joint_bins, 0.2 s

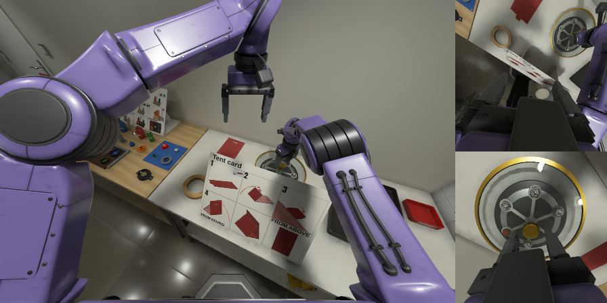R joints 115 -12 -23 67 50 -65 154, 619 -272 87, 0 0 -100, -43 90 0, 54. L joints 133 -3 73 53 90 127 -171, 494 -47 437, 0 0 -100, 0 -100 0, 94. Torso joints 804. Base. Head 0 46. Camera 131 0 671, 70 0 -72, 0 -100 0

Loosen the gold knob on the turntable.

122 127 127 125 127 132 128 146 128 128 128 128 128 128 128 255 128 128 128 128 128 128
